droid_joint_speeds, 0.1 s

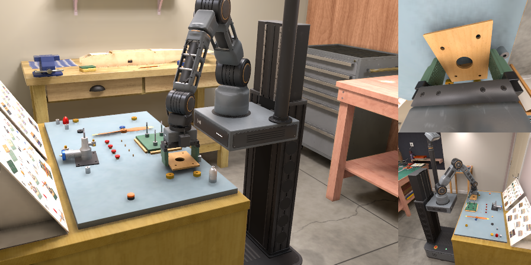R joints -36 33 115 -1 32 -50, 392 240 41, 0 -1 -100, -100 6 0, 90. Torso joints 532. Base. Camera 852 1285 550, -42 -84 -34, -90 44 2

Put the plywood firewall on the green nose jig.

[0.00, 0.01, -0.01, 0.00, 0.00, 0.01, 0.16, 0.000, 0.000, 0.000, 0.00]
